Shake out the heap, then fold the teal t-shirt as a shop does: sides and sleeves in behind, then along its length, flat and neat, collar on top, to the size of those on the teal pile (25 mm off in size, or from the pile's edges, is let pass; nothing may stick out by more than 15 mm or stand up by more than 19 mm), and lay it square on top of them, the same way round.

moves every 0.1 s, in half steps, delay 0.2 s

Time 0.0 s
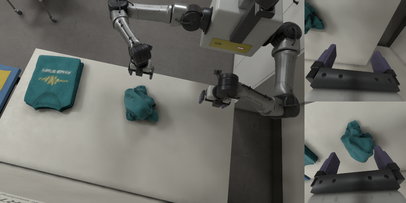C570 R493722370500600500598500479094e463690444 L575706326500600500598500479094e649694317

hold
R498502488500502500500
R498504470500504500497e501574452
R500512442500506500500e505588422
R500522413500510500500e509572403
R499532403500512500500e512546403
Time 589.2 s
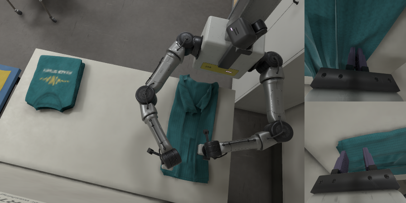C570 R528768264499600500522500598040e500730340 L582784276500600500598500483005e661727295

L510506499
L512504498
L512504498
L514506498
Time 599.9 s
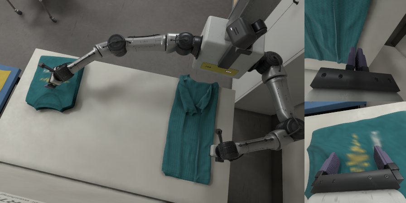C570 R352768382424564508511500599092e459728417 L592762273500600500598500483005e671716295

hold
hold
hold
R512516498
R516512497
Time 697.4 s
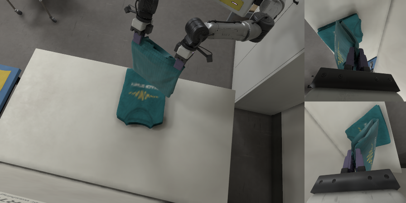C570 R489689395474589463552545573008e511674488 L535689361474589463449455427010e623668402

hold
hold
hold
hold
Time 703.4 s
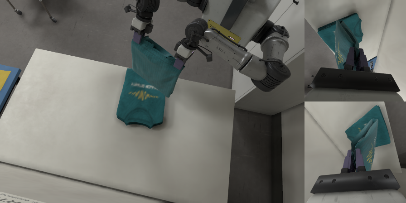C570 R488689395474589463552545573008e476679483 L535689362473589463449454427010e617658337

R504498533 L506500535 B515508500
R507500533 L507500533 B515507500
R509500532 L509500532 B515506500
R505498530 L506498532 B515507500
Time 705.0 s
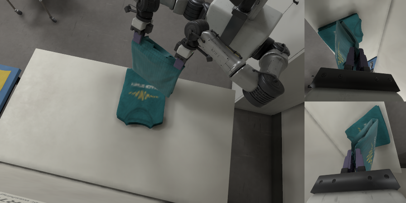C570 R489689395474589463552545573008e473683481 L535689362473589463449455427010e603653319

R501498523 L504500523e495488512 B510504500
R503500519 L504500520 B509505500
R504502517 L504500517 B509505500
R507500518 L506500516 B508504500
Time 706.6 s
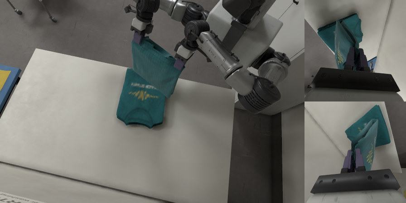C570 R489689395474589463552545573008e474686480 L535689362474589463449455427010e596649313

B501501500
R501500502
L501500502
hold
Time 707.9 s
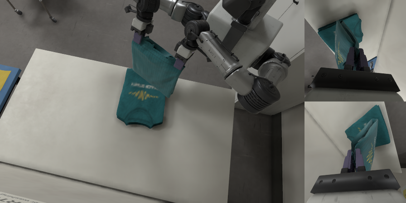C570 R489689395474589463552545573008e475686479 L535689362474589463449455427010e596649313

R484502506512490495500 L497502524512490495500
R481504508515486493500 L496502532515486493500
R479504510518484490500 L496504538518484490500
R478504511518484490500 L494506539518484490500
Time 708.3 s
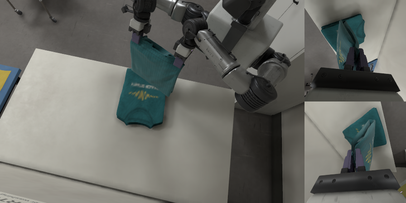C570 R487689396479592468549539578008e474686479 L535689365478592468452461422010e594650314

R479506510519484492500 L494506539518486490500
R481506511519484492500 L495506541518486490500
R483506511518484493500 L495506541519484492500
R483506511516484491500 L494506542519484492500
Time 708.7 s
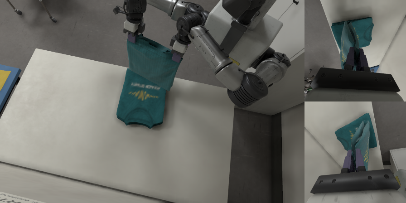C570 R482691398489597478541524588008e474686478 L534690374488597478459475412010e588652318

R483508511519484492500 L495508544519484492500
R482508513520484493500 L495508546519484492500
R483508517520486496500e500490497 L494510552520484493500
R483510520520486496500e506474508 L493510556520486496500
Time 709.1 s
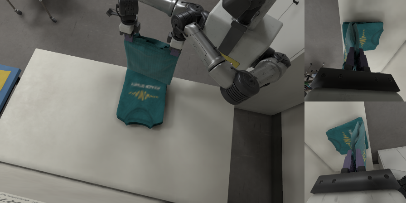C570 R478692401497599491531510595008e473687476 L533692383497599490469490406010e584655322

R484512521520486496500e509470513 L493512553520486496500
R487514519519486494500e508472509 L494514545520486496500
R493514514516488497500e505478503 L496516532517488496500
R497514508513492497500e504482502 L497516521513490497500
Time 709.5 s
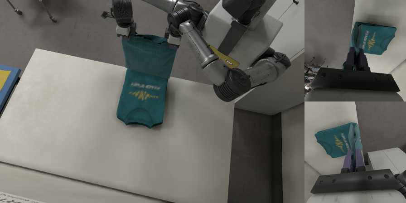C570 R475695405500600505521495598008e474683477 L531694394501600505479505402010e579659326

R498518504510494497500e502490499 L499518511510494499500
R498518501507496499500 L500518503507496499500
R500516500506498500500 L500514500504498499500
R500512500 L500510500
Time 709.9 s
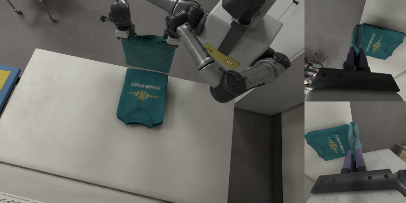C570 R474698406502599514515486598008e475679477 L531698398502599513485514402010e577663326

L500506500503500500500
hold
hold
hold
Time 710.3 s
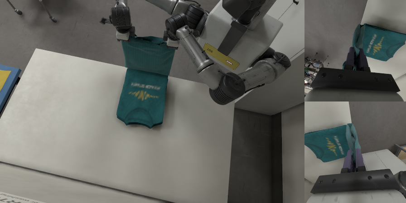C570 R474700406502599516514484598008e475680477 L531700398502599516486516402010e577665325

hold
hold
hold
hold
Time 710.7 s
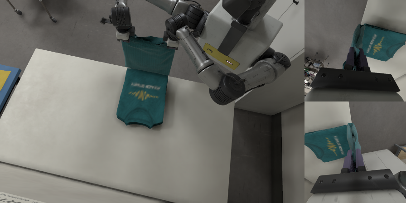C570 R474700406502599515514484598008e475680477 L531700398502599516486516402010e577666325

hold
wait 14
R499502493 L499502493
R499506483503500500500 L497506481503500500500
R497512469506498498500 L496512467504498499500
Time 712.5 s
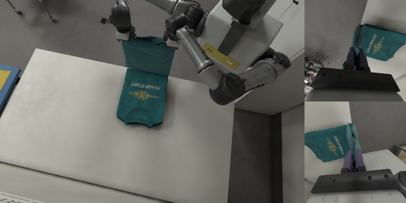C570 R474700406502599515514484598008e475680477 L531700398502599516486516402010e577666325

R495518457506498498500 L495516457506498498500
R494522453507500499500 L495522454507500499500
R495524454507500499500 L496524456507500499500
R495526457507500499500 L495526457507500499500e517522467
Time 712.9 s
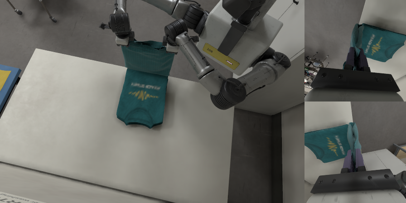C570 R474703400503598519513481597008e473677471 L530703392503598518486518403010e579669320

R495528460506500500500 L493528458507500499500
R495530460506500500500 L493530458506500498500
R495532460506500498500e494492456 L495532460506500498500
R493532461507500499500e495490454 L493532461507500499500
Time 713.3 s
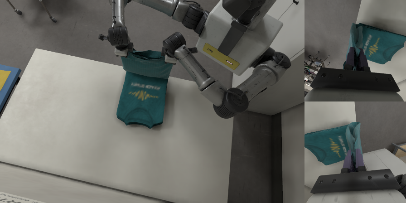C570 R472708391503597524514476596008e470675461 L529708383503597523486523404010e582674312

R494534463506500500500 L494534463507500499500
R494534463506500500500 L494534463507500499500
R494534463507500499500 L496536464507500499500
R494534463507500499500 L494536463507498499500
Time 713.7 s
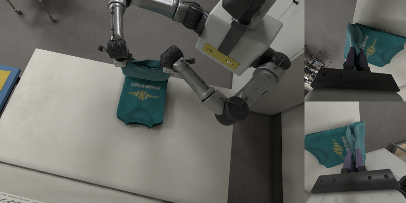C570 R471715383504596528514472595008e469673451 L528715374504596528486528405010e585681307

R496536464506500498500 L494534463507498499500
R496536464506500498500 L494534463507500499500
R494534463506498500500 L496536464507500499500
R494534463506498500500 L494536463506500500500
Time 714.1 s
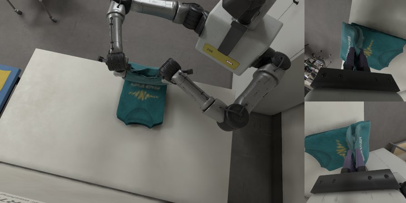C570 R470723375505594533514467593008e468675441 L526723366505594533487533406010e589689302

R496536464507500499500e504504452 L494534463506500500500
R496536464507500499500 L496534464507500499500
R496536464506500500500 L496536464506500498500
R494536465506500500500 L494538465506500498500
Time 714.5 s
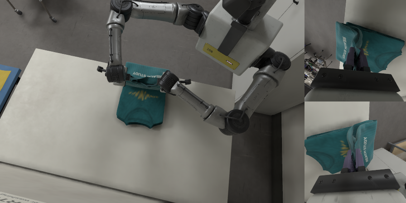C570 R469730368506593536513463592008e469676431 L526730359505593536487537408010e592695299

R494538465507500499500 L494538465507500499500e515522490
R494538465507500499500 L496538467507500499500
R497538466507500499500 L496536467507500499500
R497538469507500499500 L496538467507500499500
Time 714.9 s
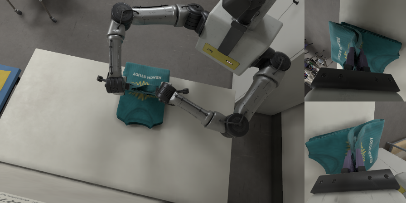C570 R468739359506591542513458590008e470680420 L524739351506591541487542410010e595701297

R495538470 L496540467507498499500
R495538470504500499500 L497538471506498500500
R496534474507498499500 L496534474506500500500
R497528479 L497528479504500499500
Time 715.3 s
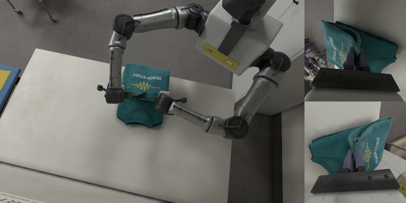C570 R467747352507589546513454588008e472685410 L523747344507589546488546412010e597707296

R497522484503500500500e511510472 L499522483504500499500
R499516490 L498514488
R499508493 L498508494
hold
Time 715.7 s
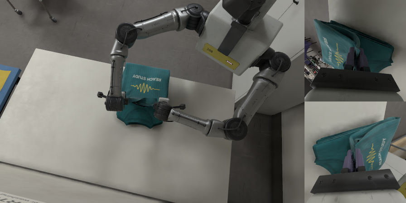C570 R466753348507587549512451586008e475689402 L523753339507587549488549414010e599712295

L500502500
R500500500
hold
R500500500503500500500
hold
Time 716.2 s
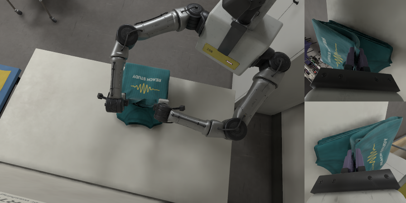C570 R466754347507587549512451586008e475690401 L523754338507587549488550414010e599713296

hold
hold
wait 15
R499502498 L500502497502500499500
R499506496502500499500 L499506496504500499500
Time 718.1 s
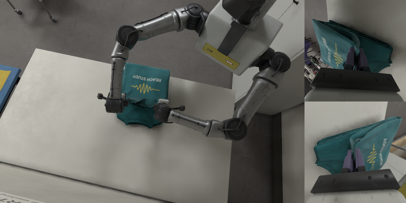C570 R466754347507586550512450586008e475690401 L523754338507587549488550414010e599713296

R498510491504500499500 L498510491506500500500
R498512488507500499500 L498512488506500500500
R500514487507500499500 L498514486506500498500
R500516487507500499500 L498514488507500499500
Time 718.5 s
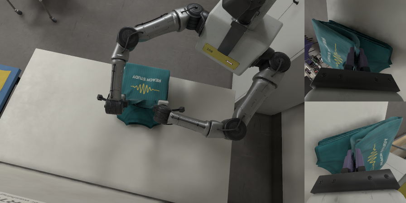C570 R466756346508586551512449585008e476691399 L522755338507586551488552415010e599714296

R498516488506500500500 L499514490507500499500
R498516488506500500500 L498516488507500499500
R498514488507500499500 L498516488507500499500
R498514488507500499500 L498514488
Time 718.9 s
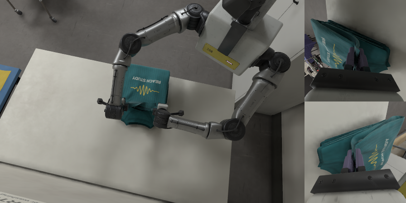C570 R465759343508583555512444582008e479695393 L522759335508583556488556418010e599717296

R498516488507500499500 L498514488504500499500
R498516488507500499500 L498516488507500499500
R498514491506500500500 L499516490507500499500
R499514493504500499500 L499514490504500499500
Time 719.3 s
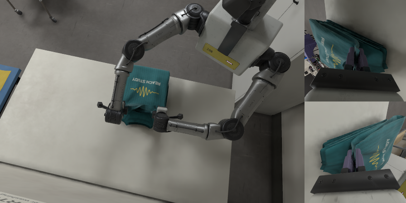C570 R465762340509580559512440579008e483699388 L522762332509580559488559420010e599719297

R499512493504500499500 L499510493504500499500
R499508493 L499508496
R499506496 L500506494
R500504497501500502500 L499504496
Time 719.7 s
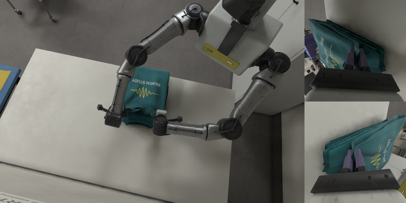C570 R465765339509578562511437577008e486702383 L521765331509578562489563423010e598722298

hold
L500502497502500499500
hold
hold
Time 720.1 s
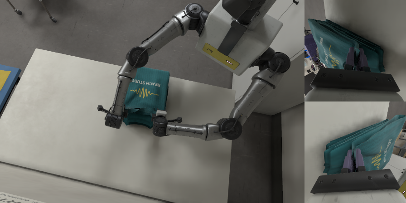C570 R465766338509577563512437576008e487704382 L521765330509578562489563423010e598722299

L500500500
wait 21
R499504496499498498500 L499506496498498501500e500494497
R498506491 L499508493
L499506493
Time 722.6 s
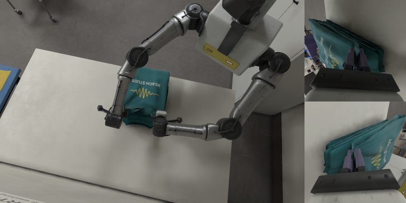C570 R465766338509577563512437577008e487704382 L521766330510577563489564424010e598722299

R500502497500500500514 L502504496497500500514
R499498498500500500512 L502500499497500500509
R499496498497500500526 L500496497497500500523
R500494497496500501500 L500494497494500500500
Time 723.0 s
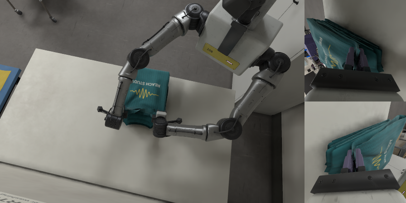C570 R465766337509578562511437577008e489705381 L521766329509577563489563423010e598722298

R499492498496500501500 L500494497
R499494496497500500500 L500496497496500501500
R499498493497500500500 L499498493
R501500489494500500500 L499498490496500501500
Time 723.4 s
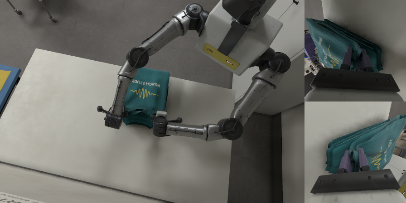C570 R464765337509579561511439578025e488703382 L521765329509579560489561422026e598721298

R498500488493500501500 L497498487493500501500
R495498485491500502500 L497500484490500501500
R496498480488500502500 L497498481488500502500
R497498479488500502505 L497498479488500502505
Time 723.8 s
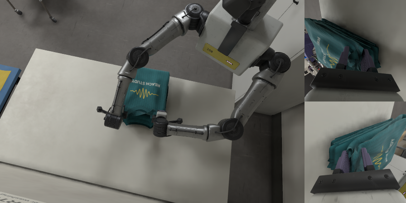C570 R464765335509581558511441580034e488703381 L521765327508581558488559420033e599719297

R497498479488500502500 L497498479488500502500
R497498479488500502500 L496498480488500502500
R497498479488500502500 L496496480488500502500
R497496479487500500497 L496496480488500502505
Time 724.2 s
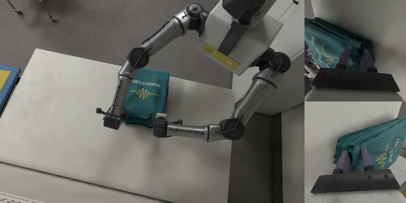C570 R463765331508586551512448585034e489703380 L520765322507586550488551415033e598717297

R497496479487500500500 L497496479487500500497
R497494481488500502500e500490500 L497496481487500500500
R499494483488500502506e498486504 L497494484488500502496
R498492486488500502500e494486505 L498492486488500502506
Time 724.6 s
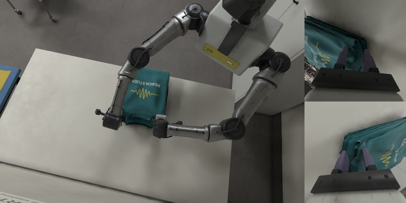C570 R463764326507590543512456589039e489702380 L520764318506590543487543411038e598714296

R498492488488500502500 L498490486488500502500
R498486488488500502500 L498486488488500502500
R497482490487500500500 L499482490488500502500
R497478490487500500500 L499478490488500502500
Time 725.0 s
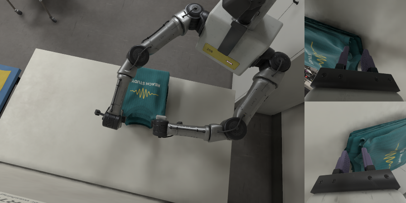C570 R463762323505593535513464592035e488699381 L519762315505594535487535407034e598711296

R499476490487502503497 L498476491488500502497
R499474493487502503500 L498474491487500500500
R498472494488500502506 L499472493487500500500e500470497
R498472494490500501500 L499472496488500502500e502468496
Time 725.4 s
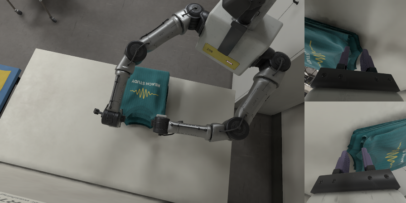C570 R462758321504596526514473595035e485696384 L519758313503596526486527405031e598707295

R500474494490500501500 L500474494491500502500
R500482497 L502482496494500500500
R500486500497500500500 L500486500497500500503
R500494500
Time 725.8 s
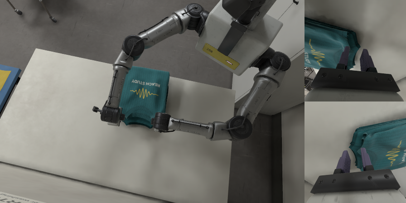C570 R462752319503598519514481597031e482692388 L519752311502598518486518403031e599701294

hold
hold
L500500500500500500503
L500500500500500500496
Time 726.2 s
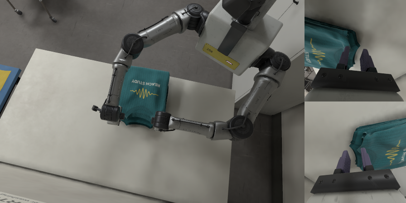C570 R462750320503598517514482597031e482691389 L519750311502599517486517402031e599700294

hold
hold
R501502507498500501503 L499500508497500500500
R501502517496500501493 L499502517496500501494
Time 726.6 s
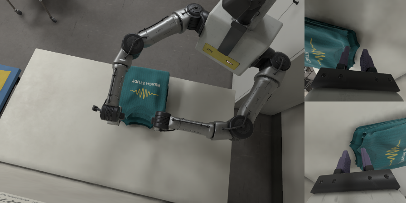C570 R462750319503598517514482597031e482691389 L519750311502599517486517402030e599700294

R502504533491500502500e470486552 L499504533493500501500
R504508544488500502489e465480564 L498508544491500502495
R506512547488500502500e466488568 L498510547488500502500
R508512546488500502482e469498563 L499514545488500502497
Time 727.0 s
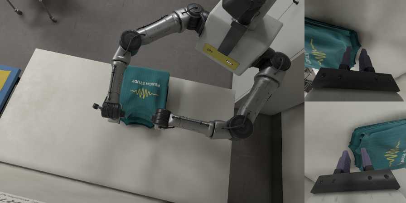C570 R462751323502599514514486598034e479689395 L519751315502599514486514402024e598700294

R509516545490500501500e475498563 L501514544490500501500
R509518545490500501494 L501518544490500501497
R511522543491500502500 L501522544491500502500
R510526539493500501500 L502526543493500501500
